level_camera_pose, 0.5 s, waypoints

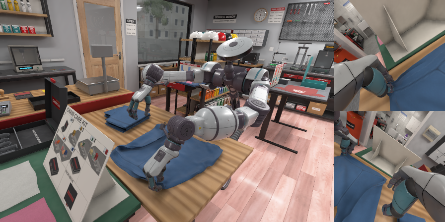R -130 404 875, -2 100 -2, -70 -2 -72, 56, tips 21 19 153, 30 96 155, 6 96 155. L -16 536 506, 6 100 6, 70 -9 71, 0, tips 22 -45 154, 32 -63 155, 5 -58 154. Base. Camera 572, 2 39 92, 100 -5 0
R468601469498600498430498428056t500500500i500500500m500500500 L496634377506600506570491571000t500500500i500500500m500500500 B500500500

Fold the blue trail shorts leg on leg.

R485602487499600499430499428057 Lt503468487i497520491m502507496
